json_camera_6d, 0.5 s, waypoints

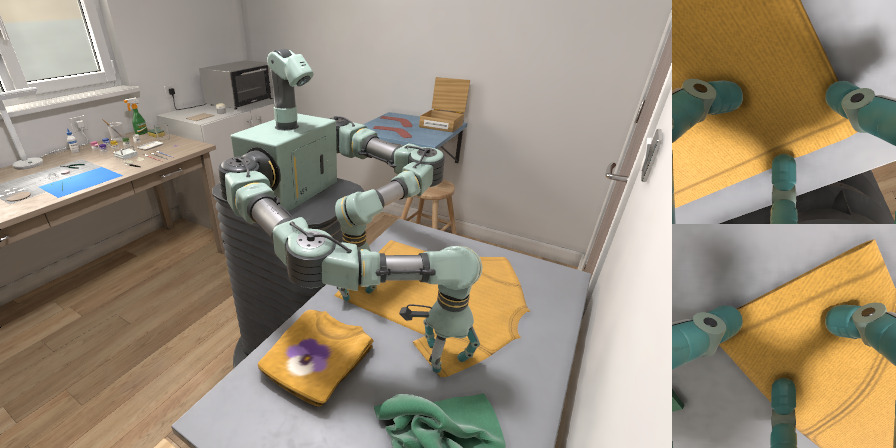R 236 286 868, 2 87 50, 57 -42 71, 59, tips 0 -37 146, 33 19 146, -33 19 147. L 49 173 1072, 2 87 50, -57 42 -71, 59, tips 0 38 147, 33 -19 147, -33 -19 147. Base. Camera 1483, -2 -87 -50
{"right": {"position": [0.236, 0.286, 0.868], "rotation": [-0.823, -0.269, 0.500, 0.568, -0.423, 0.706], "gripper": 0.059, "thumb": [0.000, -0.037, 0.146], "index": [0.033, 0.019, 0.146], "middle": [-0.033, 0.019, 0.147]}, "left": {"position": [0.049, 0.173, 1.072], "rotation": [0.824, 0.268, -0.500, -0.567, 0.423, -0.707], "gripper": 0.059, "thumb": [0.000, 0.038, 0.147], "index": [0.033, -0.019, 0.147], "middle": [-0.033, -0.019, 0.147]}, "base": [0.000, 0.000, 0.000]}

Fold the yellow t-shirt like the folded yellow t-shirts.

{"right": {"position": [0.237, 0.287, 0.871], "rotation": [-0.823, -0.268, 0.500, 0.567, -0.423, 0.707], "gripper": 0.021, "thumb": [0.000, -0.020, 0.141], "index": [0.010, 0.006, 0.138], "middle": [-0.009, 0.005, 0.139]}, "left": {"position": [0.051, 0.173, 1.076], "rotation": [0.823, 0.267, -0.501, -0.567, 0.423, -0.707], "gripper": 0.023, "thumb": [0.000, 0.020, 0.142], "index": [0.011, -0.007, 0.139], "middle": [-0.011, -0.007, 0.139]}, "base": [0.000, 0.000, 0.000]}
